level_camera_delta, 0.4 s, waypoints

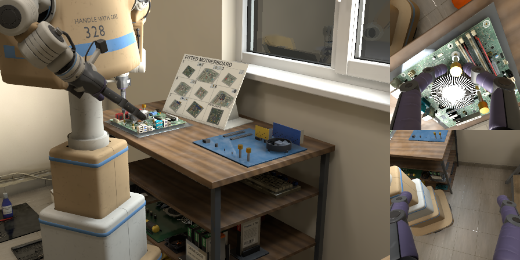R -171 281 1077, 48 65 59, 71 12 -70, 126, tips 0 -74 146, 0 74 147. L -316 570 2127, 0 100 0, -13 0 99, 24, tips 0 21 146, 0 -20 147. Base. Camera 651, 0 30 95, 100 1 0

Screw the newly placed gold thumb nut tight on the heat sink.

R500500500500500500500 L500500500500501500490t500495500i500505500 B500500500
